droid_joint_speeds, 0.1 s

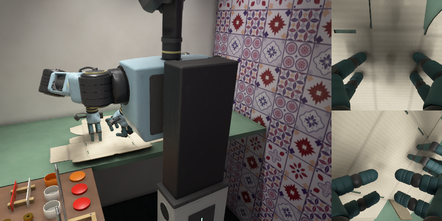R joints 89 7 -113 108 52 -63 84, 397 88 78, 39 23 -89, 76 45 46, 20, tips 19 -18 109, 19 18 109, -19 18 109, -19 -18 109. L joints 85 25 -114 69 96 -64 -142, 541 160 15, -1 0 -100, 100 -10 -1, 68, tips 19 47 131, 19 -38 130, -19 -47 131, -19 47 130. Torso joints 717. Base. Camera -605 391 607, 81 -46 -37, -49 -87 1

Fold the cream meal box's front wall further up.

[-0.41, -0.75, 0.02, -0.28, -0.07, -0.92, 1.39, 0.82, 0.000, 0.000, 0.000, 0.000, 0.000, 0.000, 0.000, 0.000, 0.000, 0.000, 0.000, 0.000, -0.01, -0.01, 0.00, -0.02, 0.00, 0.01, -0.01, 0.37, 0.000, 0.000, 0.000, 0.000, 0.000, 0.000, 0.000, 0.000, 0.000, 0.000, 0.000, 0.000, 0.006, 0.000, 0.000, 0.00]
